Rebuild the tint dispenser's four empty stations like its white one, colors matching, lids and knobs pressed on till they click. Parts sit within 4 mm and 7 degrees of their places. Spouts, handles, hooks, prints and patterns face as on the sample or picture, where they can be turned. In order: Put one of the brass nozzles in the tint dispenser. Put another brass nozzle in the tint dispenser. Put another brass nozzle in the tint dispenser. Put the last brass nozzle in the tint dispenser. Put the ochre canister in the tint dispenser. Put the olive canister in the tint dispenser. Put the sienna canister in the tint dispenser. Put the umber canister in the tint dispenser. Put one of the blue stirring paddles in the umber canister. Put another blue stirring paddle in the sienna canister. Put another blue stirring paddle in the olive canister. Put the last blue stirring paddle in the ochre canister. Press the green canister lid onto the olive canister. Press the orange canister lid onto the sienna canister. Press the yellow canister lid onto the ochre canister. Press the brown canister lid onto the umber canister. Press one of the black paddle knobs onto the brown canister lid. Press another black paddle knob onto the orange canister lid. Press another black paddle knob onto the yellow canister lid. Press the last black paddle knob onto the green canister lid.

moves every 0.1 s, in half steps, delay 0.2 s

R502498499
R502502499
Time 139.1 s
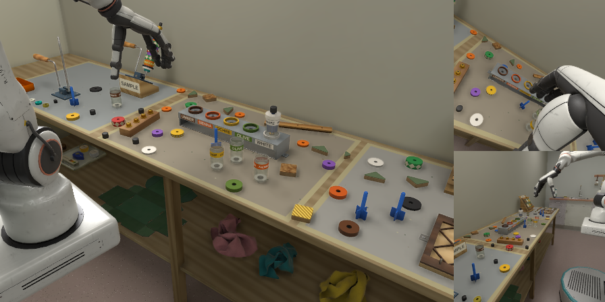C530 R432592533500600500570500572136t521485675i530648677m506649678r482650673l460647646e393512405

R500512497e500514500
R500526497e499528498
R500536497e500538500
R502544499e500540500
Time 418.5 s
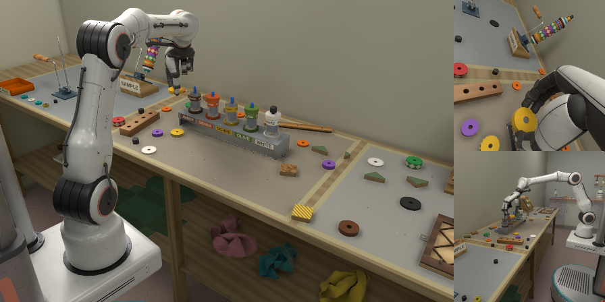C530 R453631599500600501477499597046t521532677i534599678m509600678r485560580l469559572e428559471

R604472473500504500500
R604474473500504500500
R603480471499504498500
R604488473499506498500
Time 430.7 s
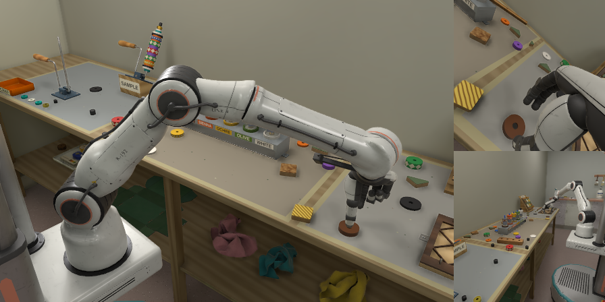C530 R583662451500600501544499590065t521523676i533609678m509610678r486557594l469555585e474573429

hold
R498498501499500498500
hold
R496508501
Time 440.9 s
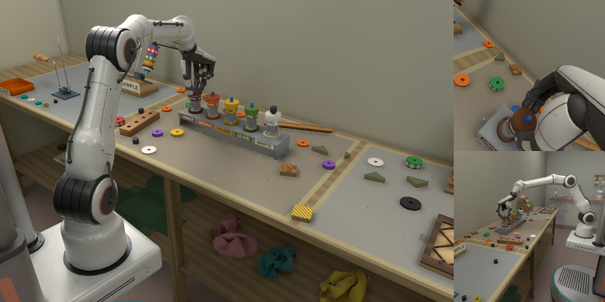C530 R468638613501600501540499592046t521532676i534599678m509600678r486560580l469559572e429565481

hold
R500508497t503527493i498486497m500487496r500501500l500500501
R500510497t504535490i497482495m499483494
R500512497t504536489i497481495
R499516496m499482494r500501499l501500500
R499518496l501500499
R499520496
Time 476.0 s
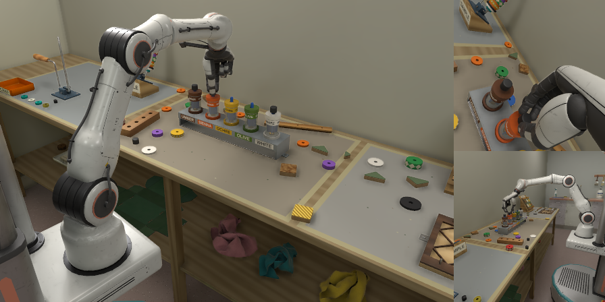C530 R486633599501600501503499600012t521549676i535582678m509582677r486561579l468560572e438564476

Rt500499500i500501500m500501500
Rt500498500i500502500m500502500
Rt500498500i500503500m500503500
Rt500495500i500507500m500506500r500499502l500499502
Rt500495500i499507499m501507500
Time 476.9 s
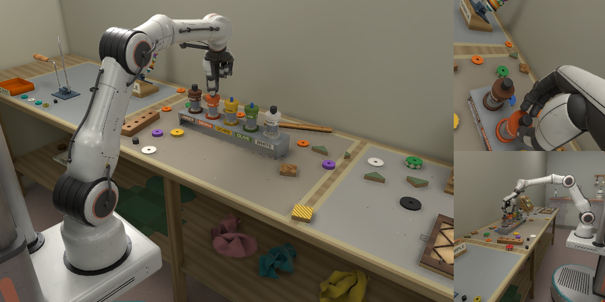C530 R486634599501600500503500600028t521541676i535591678m509591677r486560582l468558575e438564476

Rr500499506l500501504
Rr500500503l500500502
Rl501500502
R500494497t500497500i500503500m500503500r500500501l501500501
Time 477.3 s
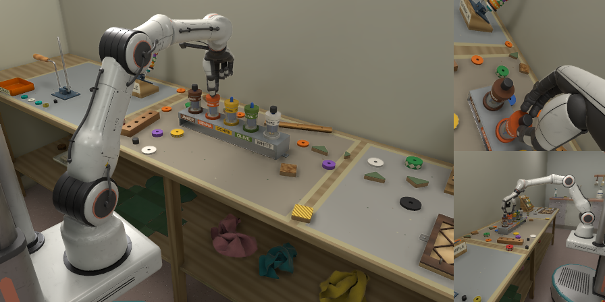C530 R486634599501600500503500600027t521542676i534590678m509590678r486557593l469556583e438564476

R500474497t500496500i500504500m500504500
R496454495
R477446493500490500500
R451452491500480500500
R425476486500478500500
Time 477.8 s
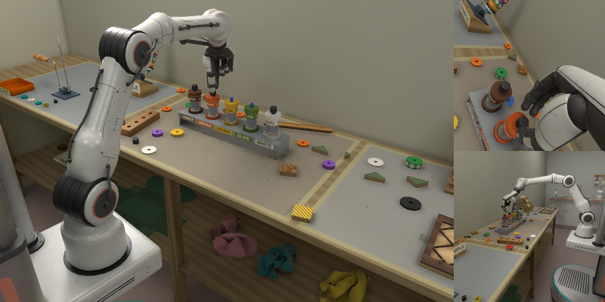C530 R486629599501600500503499600034t521539676i534594678m509594678r486557594l470556584e438564476

R405498484500482500500
R398516482498486501500
R401524482498488501500
R404530483501488502500
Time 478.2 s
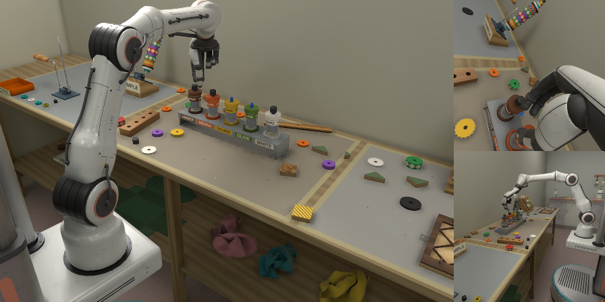C530 R470624597501600501488499599035t521538676i534594678m509594678r486557594l470556584e433560472

R401532482501490502500
R401534482498490501500
R401536482498490501500
R405538481501490502500
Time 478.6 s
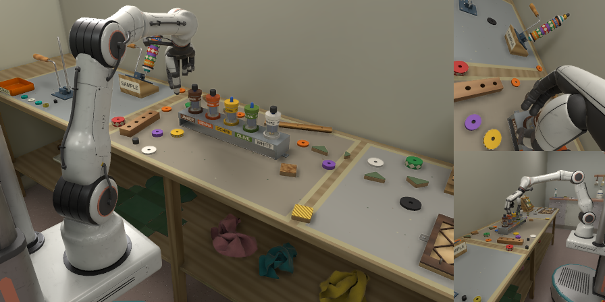C530 R449631594501600501480499598035t521538676i534594678m509594678r486557594l470556584e425556465

R405538481501488502500
R407536483500490503500
R404538483500492503500
R407538483501492502500
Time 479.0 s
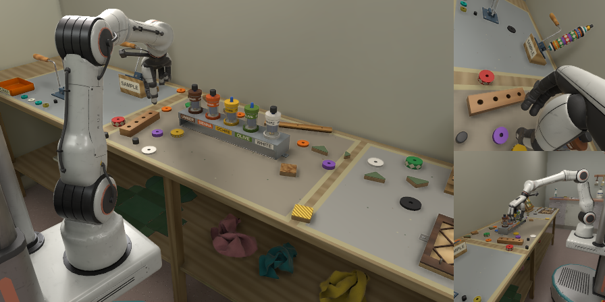C530 R427639591501600501472499596035t521538676i534594678m509594678r486557594l470556584e420555461

R407540483500490500500
R404542483500490500500
R408542485501490502500
R412544484500488503500
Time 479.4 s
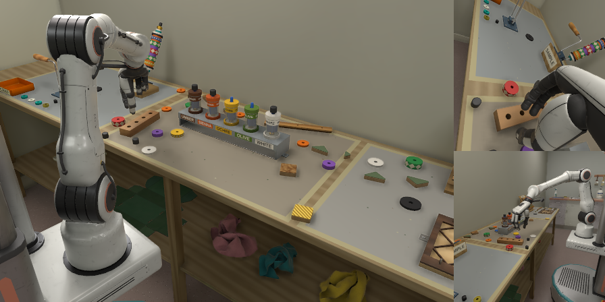C530 R406648588501600501465500594035t521538676i534594678m509594678r486557594l470556584e416554460

R418546484500486503500
R440540489501486502500
R464532493501488502500
R485518497
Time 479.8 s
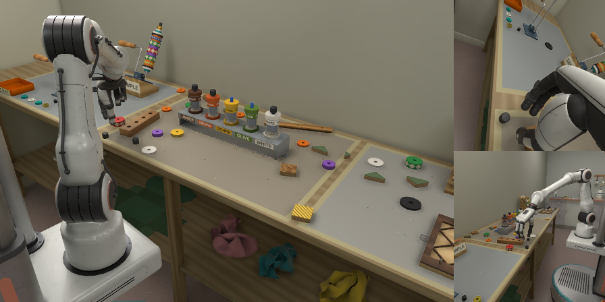C530 R386659585501600500457500590035t521538676i534594678m509594678r486557594l470556584e412555462

hold
hold
hold
hold
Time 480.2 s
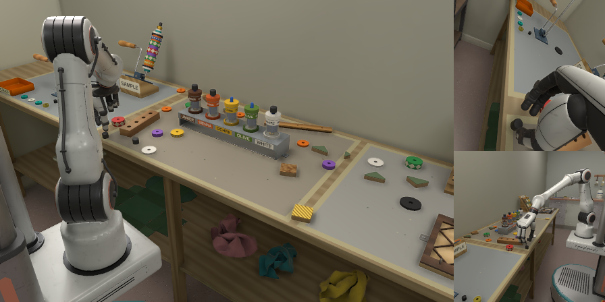C530 R381663584501600501452500588035t521538676i534594678m509594678r486557594l470556584e411555464

hold
hold
hold
R502498499
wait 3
R500514500
R500530500
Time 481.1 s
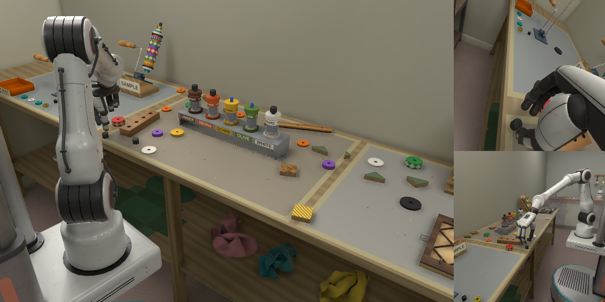C530 R381663584501600501452500588035t521538676i534594678m509594678r486557594l470556584e412555464

R500538497
R500534497
R502524499
R502516499
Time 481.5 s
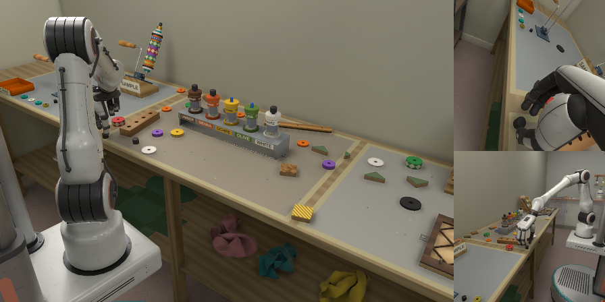C530 R381669584501600500452500588035t521538676i534594678m509594678r486557594l470556584e411556467

hold
R500500497
hold
hold
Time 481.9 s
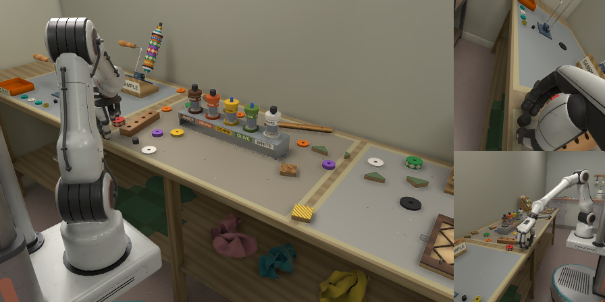C530 R381673585501600501452500588035t521538676i534594678m509594678r486557594l470556584e411557469

R500498497t500505500i500496500m500494500
hold
R500498497t500505500i500496500m500494500
Rt500504500i500496500m500494500
Rt500503500i500496500m500494500
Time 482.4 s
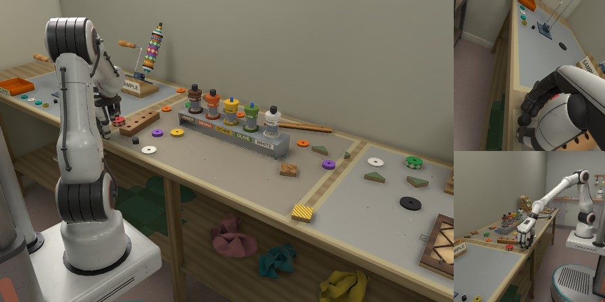C530 R381673584501600501452500588028t521542676i534591678m509590678r486557594l470556584e411557469

Rt500503500i500496500m500494499
Rt500504500i500496500m500498499
Rt500499500i500496500
Ri500495500
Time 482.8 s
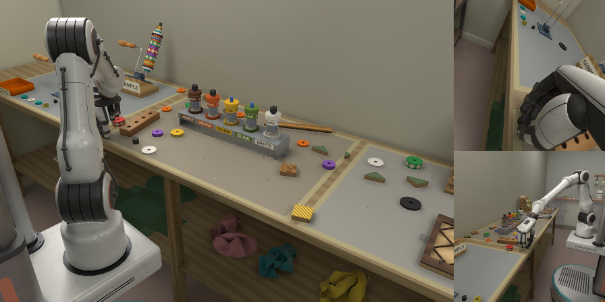C530 R381673584501600501452500588019t521545677i534587678m509584678r486557594l470556584e411557468

Rt500501500i499500500
R500500497t501510498i499499499m500497499r500500499l500500499
Rt501515496i499497498m499495498r500500496l501500496
Rt501514496i500495498m499494498
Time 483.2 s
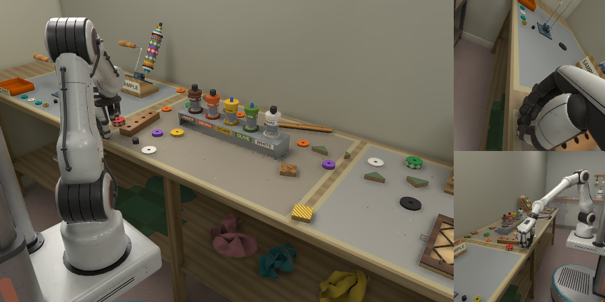C530 R381673584501600501452500588018t521544677i534583678m509583678r486557594l470556584e411557468

Rr500500496l501501496
Ri499494498m500493497r500500496l501501496
Rr500500496
Rr500501496l500501497
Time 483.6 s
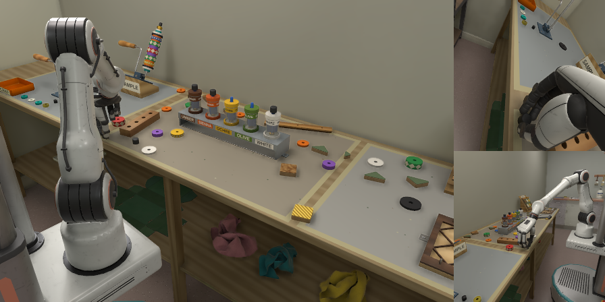C530 R381673584501600501452500588014t522548676i534584678m509583678r486557590l470556581e411557468

Rt500513496r500501496l500501497
Rr500501496l500501497
Ri499494498r499501496l500501497
R502494499t500514496m500493497
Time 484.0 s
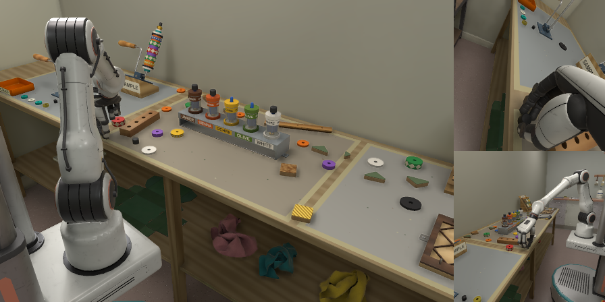C530 R381673584501600501452500588014t522548676i534584677m509583677r486558585l470557576e411557468

R505476496r499502498l500501498
R512456496500504500500i499493498m499492497r500502498
R537440488500508500500t501515496l500501499
R565436481500508500500t501516495r500502499
